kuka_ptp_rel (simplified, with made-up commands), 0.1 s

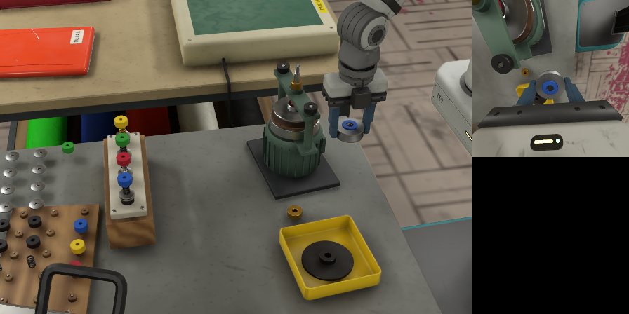R joints -22 18 116 0 45 112, 480 167 190, 0 0 -100, -100 1 0, 55. Torso joints 488. Base. Camera 920 1184 1020, -16 -75 -64, -98 21 0

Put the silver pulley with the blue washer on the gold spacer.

PTP_REL {A1 0.71, A2 -1.43, A3 -1.34, A4 -0.01, A5 2.78, A6 -0.71}
GRIP(45.6)
